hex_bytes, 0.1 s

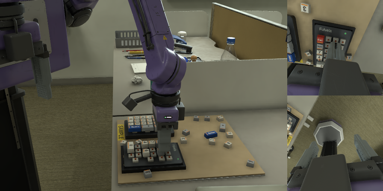R -205 195 421, 0 100 0, -57 0 -82, 94. L 49 413 617, 0 100 0, 9 0 -100, 4. Base. Camera 466, 0 40 91, 100 1 0

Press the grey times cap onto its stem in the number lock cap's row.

80080080080080080000080080181A800800800EC9800800800
